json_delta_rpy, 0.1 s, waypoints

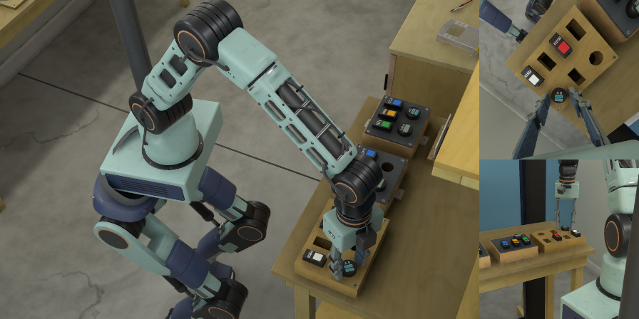R 492 -214 63, 0 0 -100, 68 73 0, 46. Camera 549 -845 1165, -25 59 -77, 96 28 -9

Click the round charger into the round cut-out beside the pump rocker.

{"arm": {"position": {"x": 0.2, "y": -0.1, "z": 0.7}, "rotation": {"roll": -0.1, "pitch": -0.3, "yaw": 0.4}, "grip": 0.05}}
